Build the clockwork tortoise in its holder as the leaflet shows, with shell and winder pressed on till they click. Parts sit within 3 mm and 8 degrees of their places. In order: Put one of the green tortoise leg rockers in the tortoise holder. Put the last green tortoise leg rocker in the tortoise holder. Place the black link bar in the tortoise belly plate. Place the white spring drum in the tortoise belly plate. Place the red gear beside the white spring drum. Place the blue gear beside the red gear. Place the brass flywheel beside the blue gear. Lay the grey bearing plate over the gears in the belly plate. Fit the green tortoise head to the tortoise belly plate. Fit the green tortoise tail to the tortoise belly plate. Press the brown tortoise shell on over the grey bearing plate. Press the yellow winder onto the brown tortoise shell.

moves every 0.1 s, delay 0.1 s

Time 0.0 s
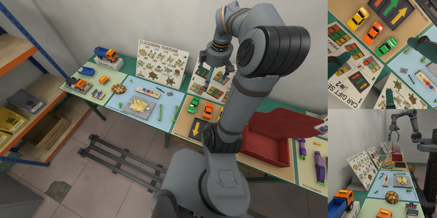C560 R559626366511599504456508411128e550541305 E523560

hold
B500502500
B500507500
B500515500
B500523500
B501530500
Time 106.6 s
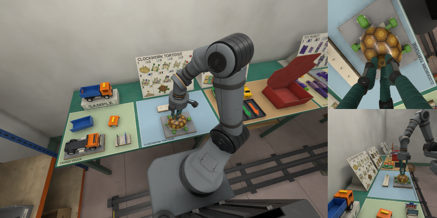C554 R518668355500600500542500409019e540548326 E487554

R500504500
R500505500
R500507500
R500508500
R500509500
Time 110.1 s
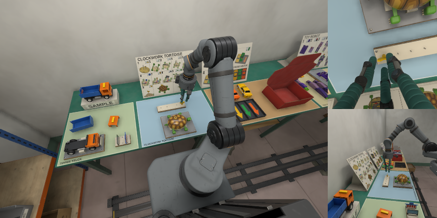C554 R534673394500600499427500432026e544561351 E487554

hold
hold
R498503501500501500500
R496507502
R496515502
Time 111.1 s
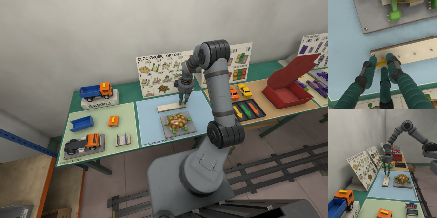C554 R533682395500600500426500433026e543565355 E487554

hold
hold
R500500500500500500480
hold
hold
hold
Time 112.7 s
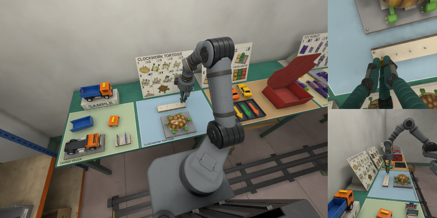C555 R533673393500600501426500433009e543561352 E487554

R484456456
R481459446499498500500
R479470442
R479486443498498500500
R482502451
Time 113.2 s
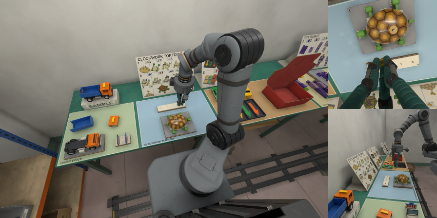C554 R523653368500600502427502431009e545545327 E487554

R487514464498499500500e498500490
R492517478498499500500
R497513489
R498507497
hold
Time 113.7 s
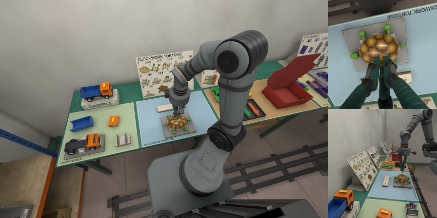C554 R518660354500600500429500430009e543544320 E487554

R500500500
hold
hold
R499501500
R499504500
R499505501
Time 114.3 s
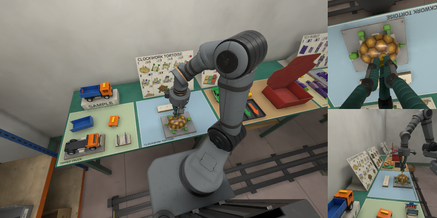C554 R518660354500600500429500430009e543544321 E487554

R500505501
R500505500
R500505499
R500504500
hold
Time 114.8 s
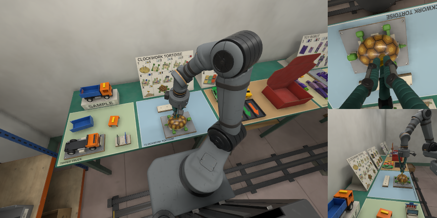C554 R518663354500600500429500430009e541545323 E487554

hold
hold
R500501500
R500503500
R500504500
R500504500
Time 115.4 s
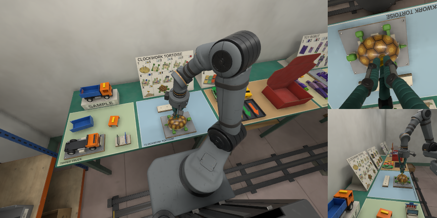C554 R518663354500600500429500430009e541545323 E487554

R500505500
R500507500
R500508500
R500509500
R500500501
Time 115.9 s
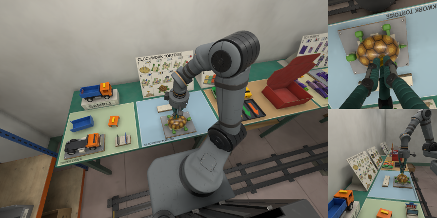C554 R518664355500600501429501430009e541545324 E487554

hold
R500501500
hold
hold
hold
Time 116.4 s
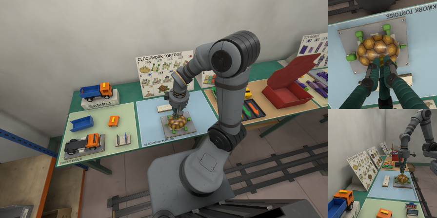C554 R518664355500600501429500430009e541545323 E487554

R500501500500500500540
R500501500500500500540
R500501500499500500540
R500500500499500500540
R500499500500500500540
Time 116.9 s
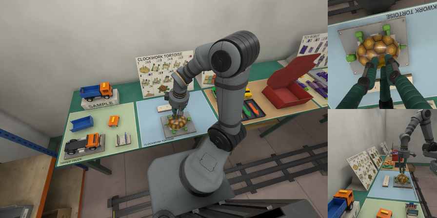C554 R518664354500600500429500430027e541545323 E487554

R500499500501500500540
R500500500500500500540
R500500500500500500540
R500500500500500500540
R500500500500500500540
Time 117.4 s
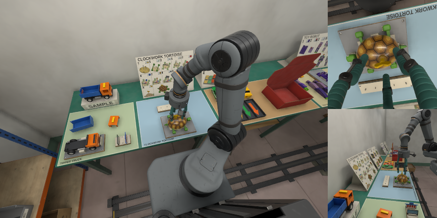C554 R518664354500600500429500430071e541545323 E487554

R500500500500500500540
R500500500500500500540
R500500500500500500534
hold
hold
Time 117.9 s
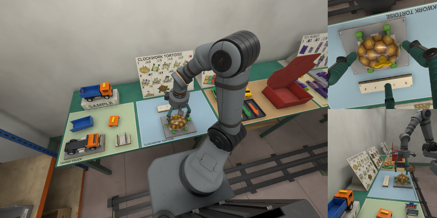C554 R518664354500600500429500430112e541545323 E487554

hold
hold
hold
R500499500
R500497500
R500491501502500502500
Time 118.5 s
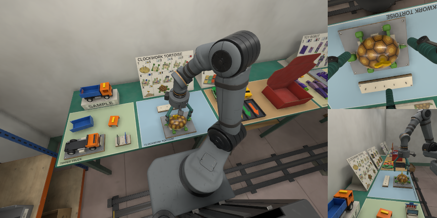C554 R518663354500600500429500430128e541545323 E487554

R499480502507500505500
R497471504513500510500
R495465506520500515500
R494463508525500519500
R493462509527500521500
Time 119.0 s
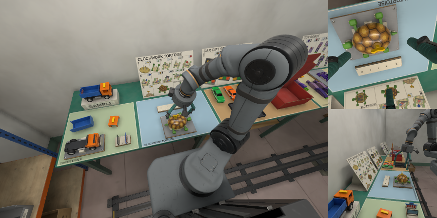C554 R516650357483596524428505430128e554541308 E487554

R494463509526500521500
R495467507524500519500
R494475503519500516500
R492487501512499510500
R494496501505499505500
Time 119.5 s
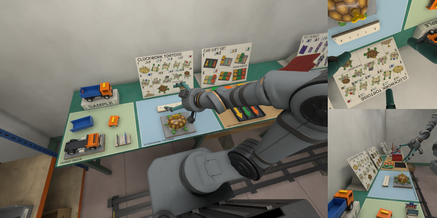C554 R513632361455566560426510434128e568540283 E487554

hold
hold
hold
hold
hold
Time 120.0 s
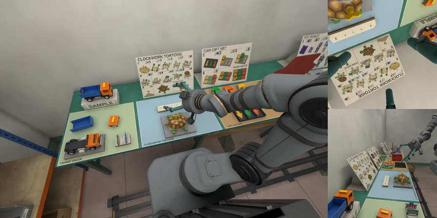C554 R513632360454564561426510434128e568540282 E487554

hold
R501501500
hold
R500500501
hold
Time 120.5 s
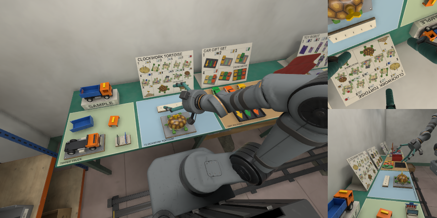C554 R513633361454564561426510434128e568541283 E487554

hold
hold
hold
hold
hold
